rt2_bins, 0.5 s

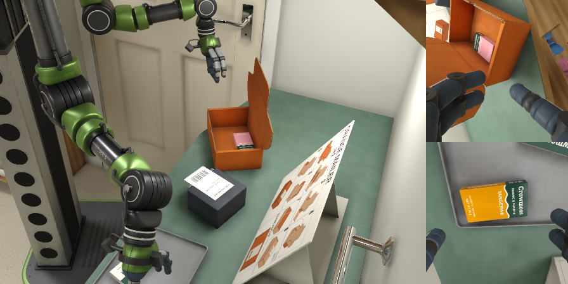R 331 -618 90, 10 -3 -99, 36 93 1, 109, tips 0 -64 145, 12 63 146, -12 63 146. L 487 167 146, 29 -71 -65, -24 60 -76, 25, tips 0 22 145, 12 -20 146, -12 -20 146. Base. Camera 437 -1145 908, 2 78 -62, 100 -1 2

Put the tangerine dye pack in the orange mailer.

0 127 134 93 128 128 133 33 128 128 128 128 128 128 128 128 128 128 128 128 128 128 128 203 128 128 128 128 128 128 128 128 128 128 128 128
